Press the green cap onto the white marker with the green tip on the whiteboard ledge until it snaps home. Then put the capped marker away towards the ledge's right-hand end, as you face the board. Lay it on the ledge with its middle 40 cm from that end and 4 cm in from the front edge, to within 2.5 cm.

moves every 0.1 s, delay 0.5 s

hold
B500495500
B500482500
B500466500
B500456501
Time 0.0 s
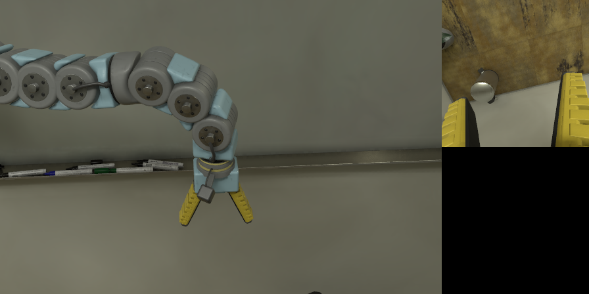C535 R494695474500600500400500493092e438624484

B500456501
B500465500
B500480500
hold
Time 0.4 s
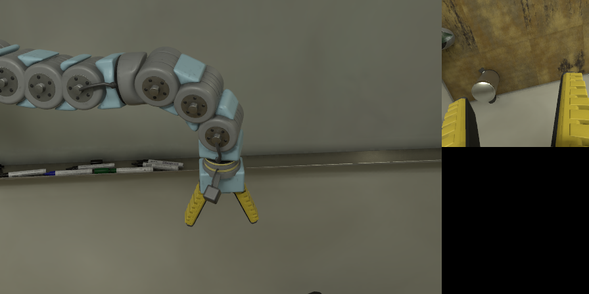C535 R501695474500600500400500493092e445624484

hold
hold
hold
hold
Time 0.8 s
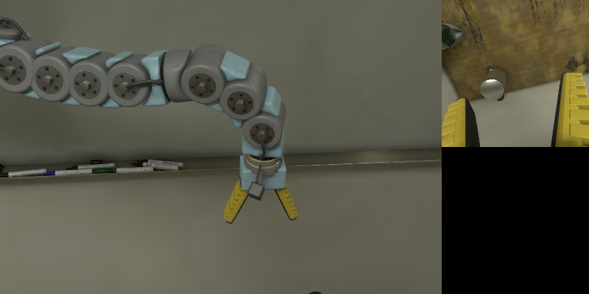C535 R518694476500600500400500493092e461624485

hold
R490506514500495500495
R479512529500489500489
R473516535500487500500
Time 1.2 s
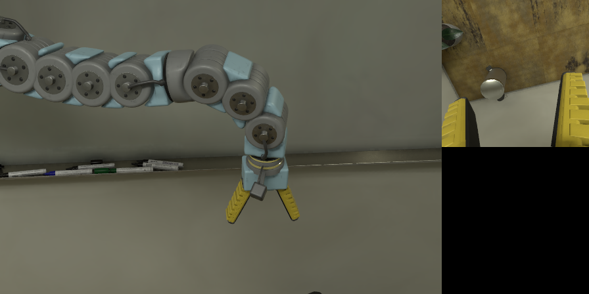C535 R516695476500600500400500493092e460624485

R476515534500487500494
R475515536500486500500
R473517539500485500493
R471518539500485500500
R471517541501485501494
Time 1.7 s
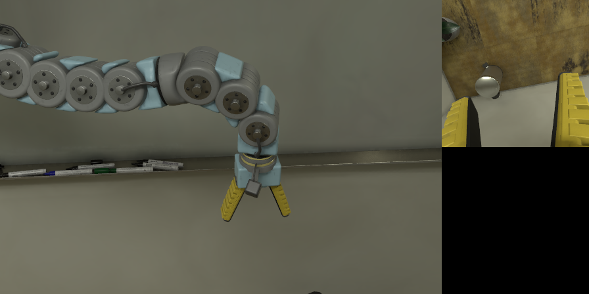C535 R511698484500600500402500483081e452632488

R471517541501485501500
R472518541501485500493
R472517540501485500500
R472517539501485501494
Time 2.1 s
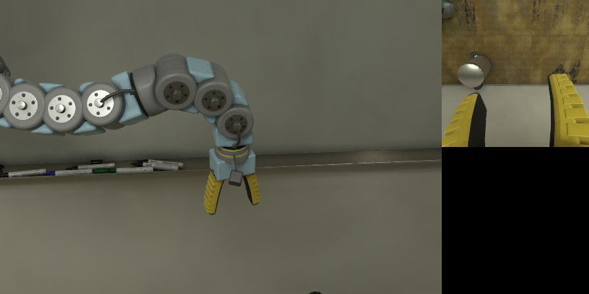C535 R499705500501600499408500462070e442643487

R472517540501485501500
R472516540501485500493e486505518
R471517540501485500500
R471516539500485500493
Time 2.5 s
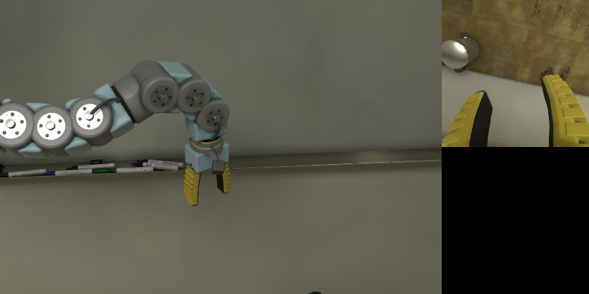C535 R486713518501600499419500442059e436651491

R471516540500485500500
R472516540501485500494
R471517539501485500500
R472517539500485500495
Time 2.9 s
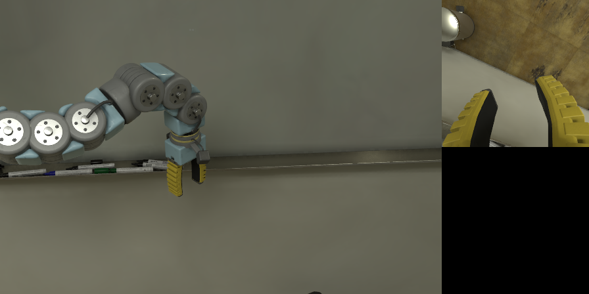C535 R472721537500600500437500423048e430655499

R471517540500485500500
R472516540500485500500
R471516540501485500500
R471516541501485500500
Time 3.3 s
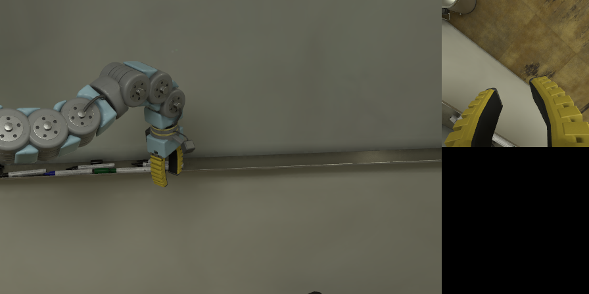C535 R459729555500600500456500410037e424661510

R472516539500485500500
R471516539500485500500
R474514535501486499500
R477513530501489499500
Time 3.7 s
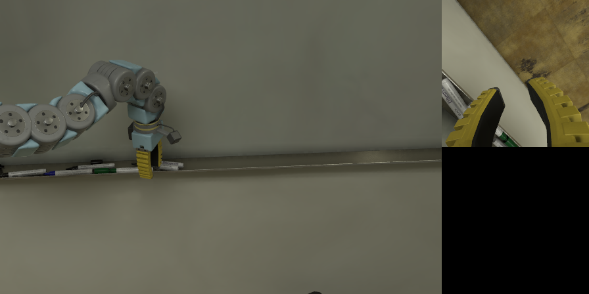C535 R448736570500600499475499403033e416666525

R486508519500493499500
R495502509
hold
hold
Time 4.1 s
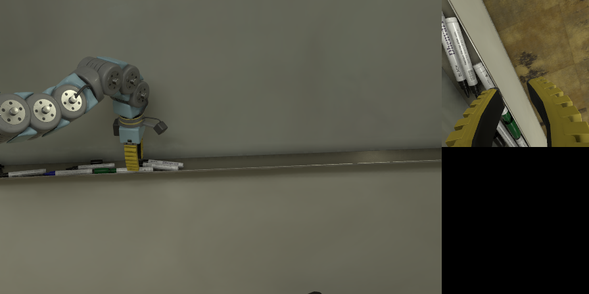C535 R434744589499600500501500400033e407668541

R496512500
R493524500
R493524500
R498517500
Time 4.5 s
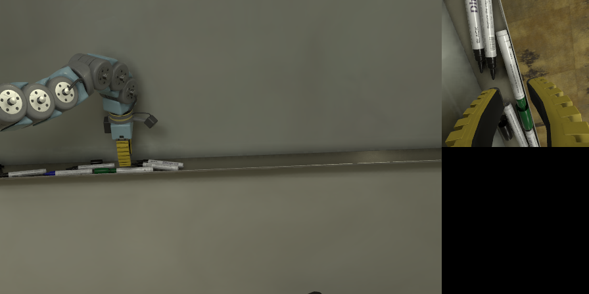C535 R431745594500600499507499400033e403668546

R500512499
R500507499
R500503499
R500502498500500500476
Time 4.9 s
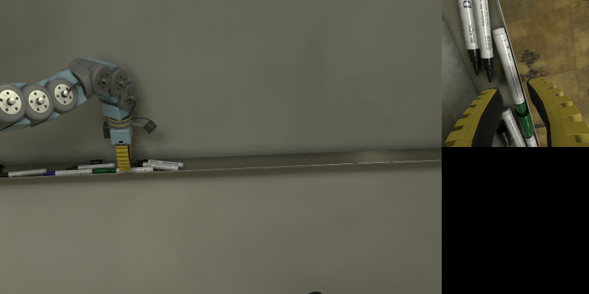C535 R428752595500600499507499400033e401671548

hold
hold
hold
R500502501
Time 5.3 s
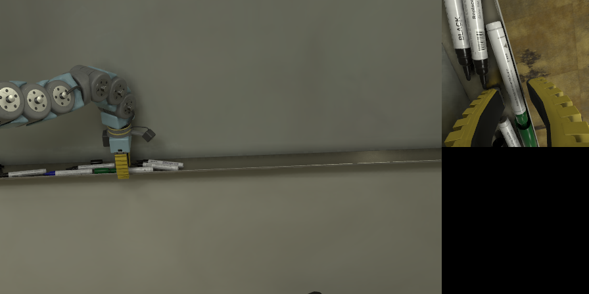C535 R428756595500600500507500400032e400672549

hold
R500502501500500500495
hold
hold
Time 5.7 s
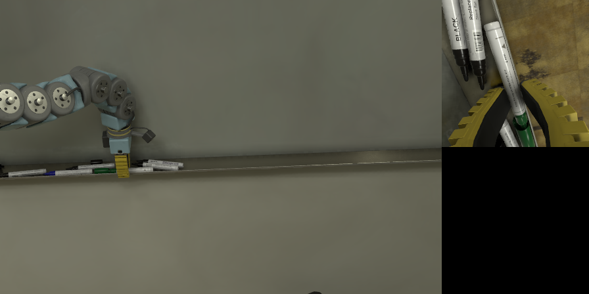C535 R428756594500600500507500400015e400672548

hold
hold
R497500499
R493497497
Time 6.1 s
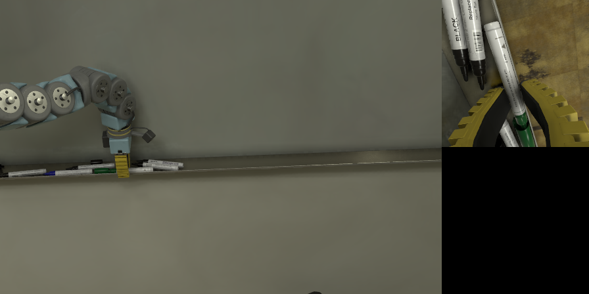C535 R428756594500600500507500400015e400672548

R489496497
R486496497
R490495500500500503500
R494493501500500506500
R497488501499500511500
R499484500498500515500
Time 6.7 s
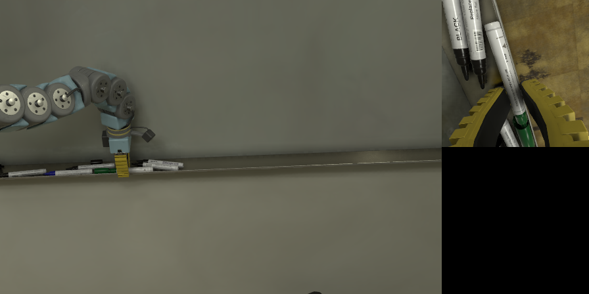C535 R426755593500600500507500400014e400673545

R503480502499500516500
R504480501499500515500
R505481500499500514500
R504483500499500513500e519470524
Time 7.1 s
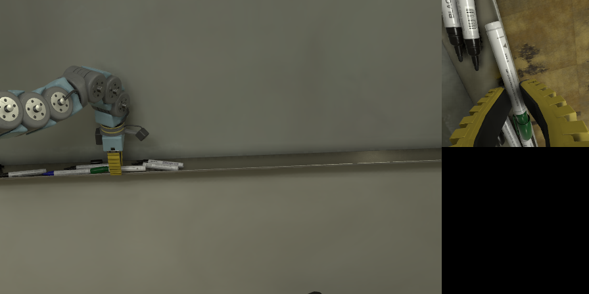C535 R423753593494600500507500400013e402672545

R503489500499499508500e512477519
hold
hold
hold
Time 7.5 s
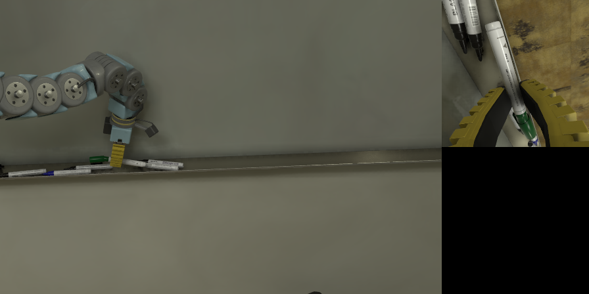C535 R424744593470595498506500400013e411663552

hold
hold
B500499500
B500494500
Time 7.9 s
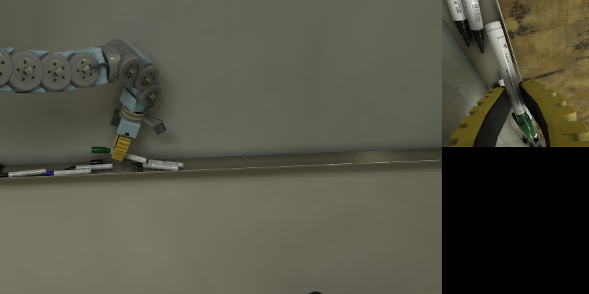C535 R425741593463593497507500400013e414657557

B500487500
B500479500
B500472500
B500466500
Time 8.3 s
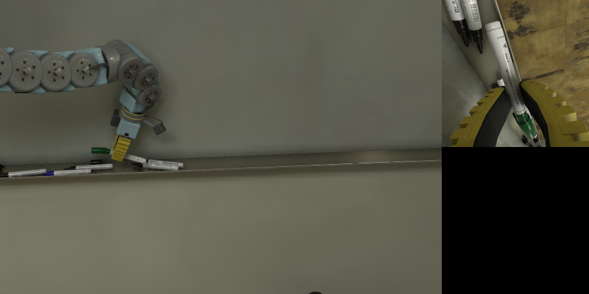C535 R425741593463593497507500400013e414657557

B500461500
B500455500
B500449500
B500445500
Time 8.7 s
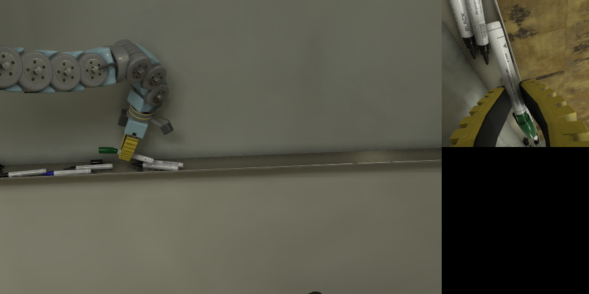C535 R434741594463593497507500400013e423657557

B500441500
B500437501
B500434501
B499431500
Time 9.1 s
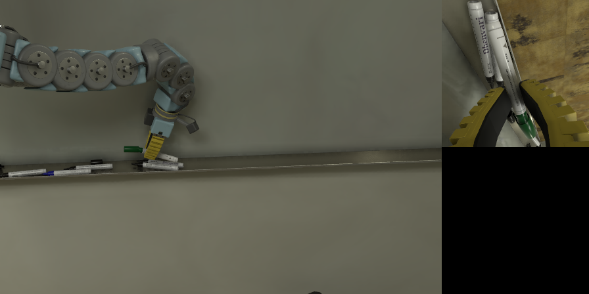C535 R453741595463593497507500400013e442657559

B499430500
B500429500
B500429500
B500429500
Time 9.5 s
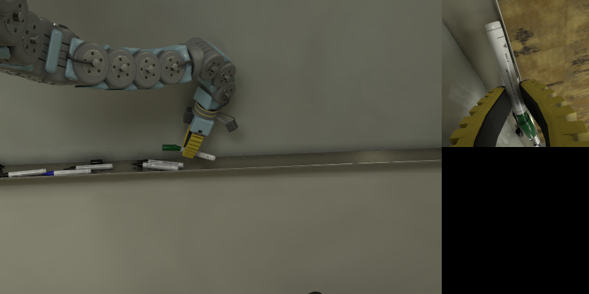C535 R480741597463593497507500400013e469657561

B500430500
B500432500
B500434500
B499437501
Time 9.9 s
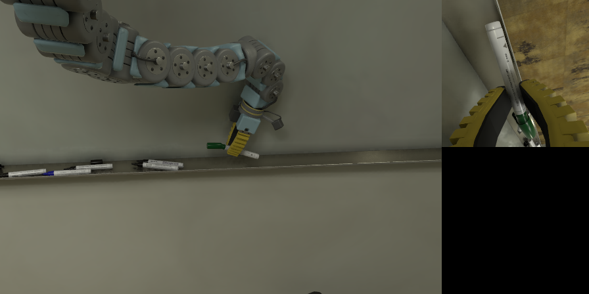C535 R516741600463593497507500400013e501657563

B499442501
B500446500
B500450500
R500500500 B500456500
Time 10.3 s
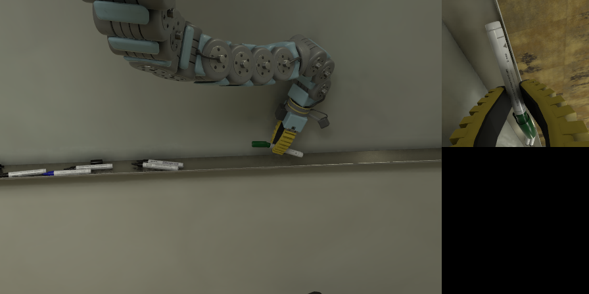C535 R542741602463593497507500400013e531657565

B500462500
B500468500
B500474500
B500480500
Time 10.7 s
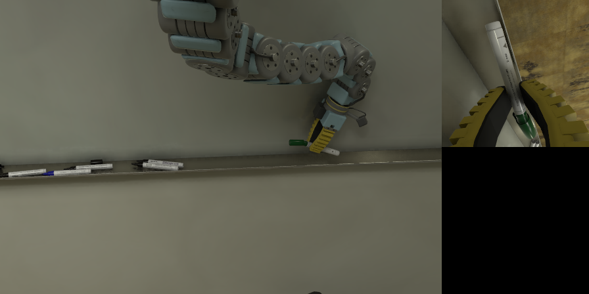C535 R569741603463593497508500400013e555657567

B500487500
hold
hold
hold
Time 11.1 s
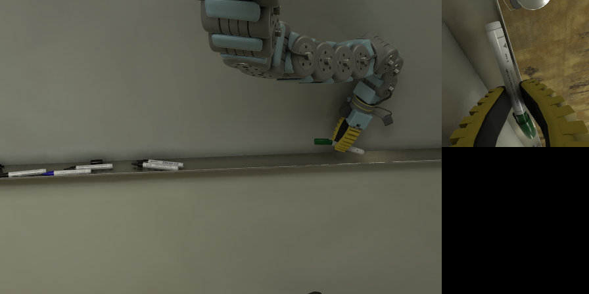C535 R581741604463593497508500400013e570657568

hold
hold
R502501500500506500500
R503501500500511500500
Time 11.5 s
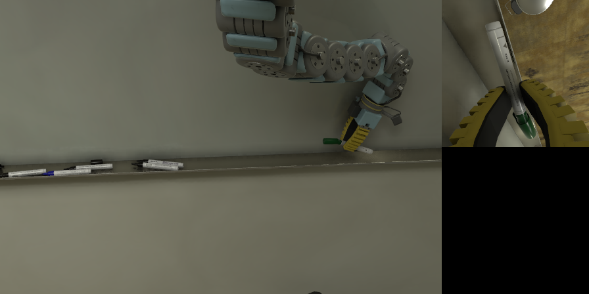C535 R584741605463593497508500400013e573657568

R504504499500515500500
R504507500500517500500
R505510498500518500500
R504512499501518500500e498504492
R506513497501518500500e498503493
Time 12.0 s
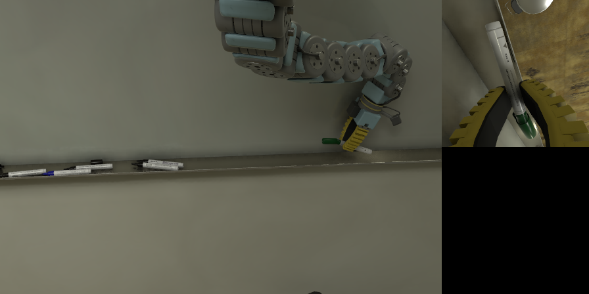C535 R585741605463593499501500400013e574657566

R505511497500518500500
R506508495500518499500
R505505494500518500500
R506504493500518499500
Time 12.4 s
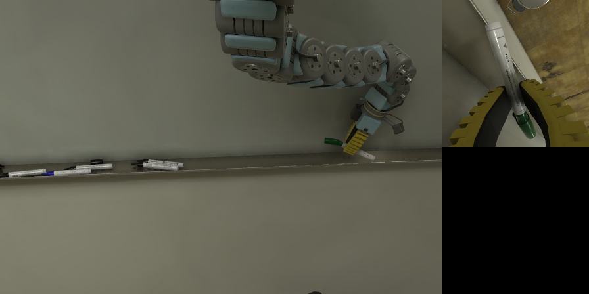C535 R587745604464593509476500403013e573659562

R507502495500518499500
R505503494500518500500
R506503495500518499500
R505503496499517499500
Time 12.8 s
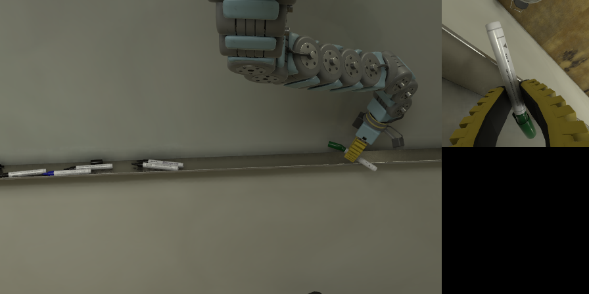C535 R589749602468593520447499415013e571660559

R505503498499517499500
R505502500498518499500
R504502501497518499500e500483514
R503502500496517498500e503480517
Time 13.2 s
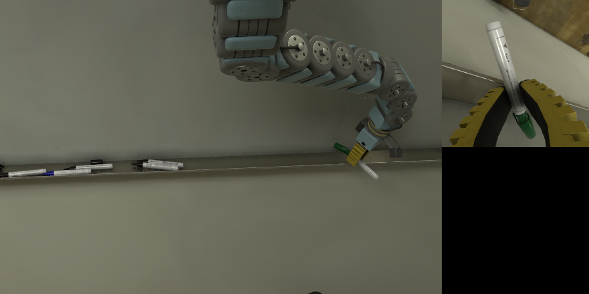C535 R592750600475593528426501433013e568655560

R504500502496517498500e505479515
R502500501495517498500e504482514
R504500500494517498500
R502500502494515499500
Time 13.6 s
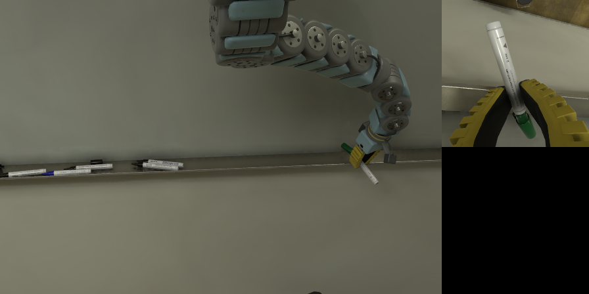C535 R594752599483593532412500453013e567650564

R501501503494513499494
R500505505490508499494
R500508506485502499495
R500506508486500498500
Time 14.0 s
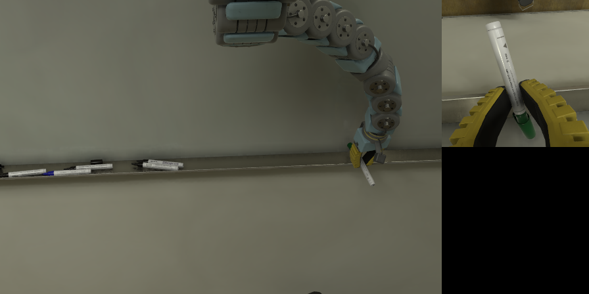C535 R595752599493595529403500477013e569643570

R499502508489501498500
R499500506
R499500508
R499500509500500500500
